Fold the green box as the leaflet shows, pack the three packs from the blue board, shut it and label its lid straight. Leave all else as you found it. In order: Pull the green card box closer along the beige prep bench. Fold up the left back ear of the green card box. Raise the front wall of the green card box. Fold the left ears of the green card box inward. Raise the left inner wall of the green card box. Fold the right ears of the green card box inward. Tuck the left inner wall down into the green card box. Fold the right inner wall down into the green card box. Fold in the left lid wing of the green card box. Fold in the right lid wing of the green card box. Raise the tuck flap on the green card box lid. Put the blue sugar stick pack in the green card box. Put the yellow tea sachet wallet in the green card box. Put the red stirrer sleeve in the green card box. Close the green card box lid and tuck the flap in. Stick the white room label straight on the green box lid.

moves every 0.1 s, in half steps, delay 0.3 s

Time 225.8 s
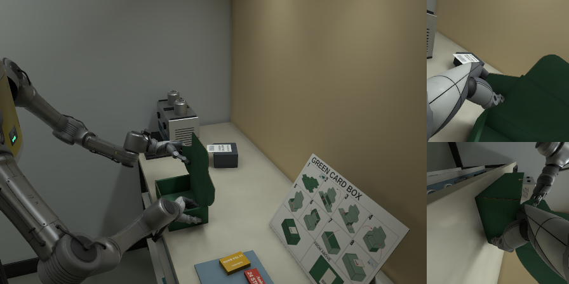C526 R485698508573562528465499594006t517544633i524565634m506565634r489565631e422641397 L475670564574541447442500418000t517457635i524443635m507442636r489440633e342656600

Rt501516494 L500502489498462501500t500486495
Rt501516494 L500502489498462501500t500486495r500507497e521526428
Rt501516494 L500502489498462501500t500486495
Rt501516494 L502502488498462501500t500486495
Rt501516494 L502502488498462501500t500485495i499503499r500506497
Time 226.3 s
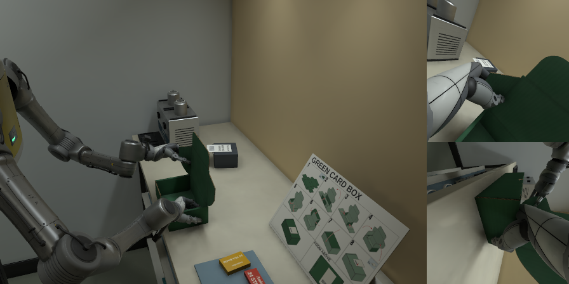C526 R485698508573562528465499594006t518544633i524566634m506565634r489565631e422641397 L475670563588541475472500404000t517457635i525443635m507442635r489440633e345665582

Rt501516494 L502502488500462500500t500485495
Rt501516494 L503502488500462500500t500485495
Rt501516494 L502502490499464503500t500486495r500505498e544494440
Rt501516494 L503502492499470503500t500486495i499505498m499509495
Rt501516494r500498499 L504502494498478501500t500487495
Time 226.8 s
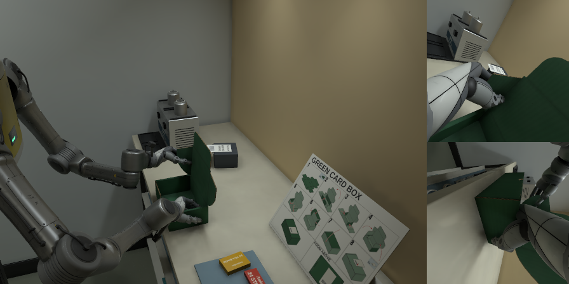C526 R485698508573562528465499594006t518544633i524566634m506565634r489565631e422641397 L475670562591540505505500400000t517457635i525442635m507442636r489441632e352668563

Rt501516494 L501502497498488501500t500487495
Rt501516493 Lt500487495
Rt501516493 Lt500487495
Rt501516494 Lt500487496
Rt501516494 Lt500489497i500503499m499508496r500504498
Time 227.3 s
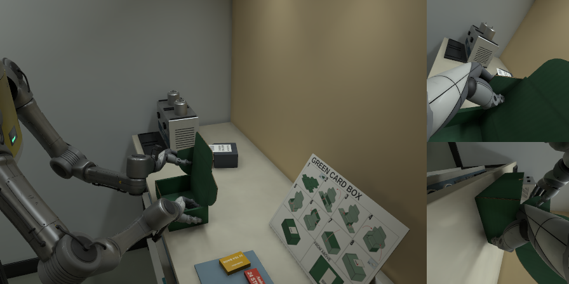C526 R485698508573562527465499594005t518544633i524566634m506565634r489565631e422641397 L475670561589541519521500402000t517457634i525442635m507442636r489441632e357667556

Rt501516494 L501500502498506501500t500496499i500501500m500503499r500502499
Rt501516494 L502500504498514501500t500501500i500499500m500499500r500499500
Rt501516494 L501502506498524501500
Rt501516494 L499502507500532500500t500501500i500499500
Rt501516494 L499502509500538500500t500502500m500500499r500500499
Rt501516493 L500500511500540500500t499503500i500498500m500498500r500498499e465494576
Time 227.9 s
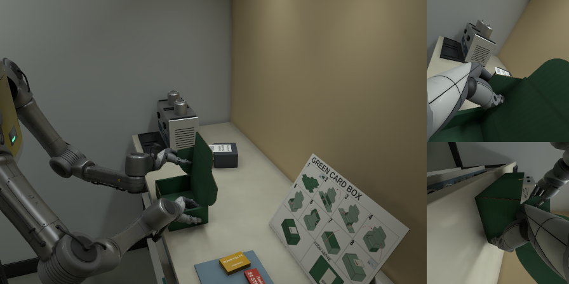C526 R485698508573562528465499594006t518544633i524566634m506565634r489565631e422641397 L475670561591541510511500401001t517458635i525440635m507440636r489438632e354668561

Rt501516493 L500500511500540500500t499507499i500494500m500493499r500494499e469488581
Rt501516494 L498498512500540500500t498511499i500490500m500490499r500490499e471484580
Rt501516494 L496496515498538501500t498511499i500488500m500490499r500490499e471478580
Rt501516494 L491494519500538500500t498510500i500488500m500490500r500491500e471470584
Rt501516494 L489492520500540500500t498510500i500488500m499490500r500491500e474462587
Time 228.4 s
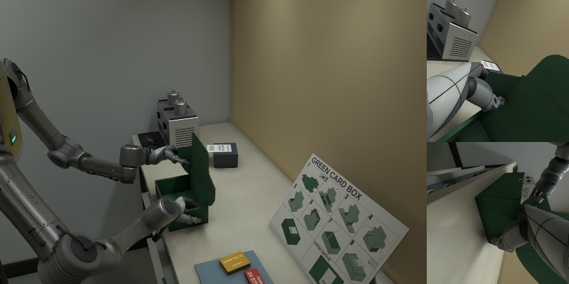C526 R485698508573562528465499594005t518544633i524566634m506565634r489565631e422641397 L475670562588541478476500403015t516465634i525434635m507433635r489432631e345666580

Rt501516494 L490490522500540500500t498510500i500489500m499490500r500490500e478456590
Rt501516494 L486486528500540500500t498511500i500489500m500490500r500490500e479446592
Rt501516493 L477482538500538500500t498511500i500489500m500489500r500490500e474436596
Rt501516493 L464472559500532500500t498511500i500489500m500489500r500490500e464422603
Rt501516494 L460466578501528502500t498510500i500489500m500489500r500489500
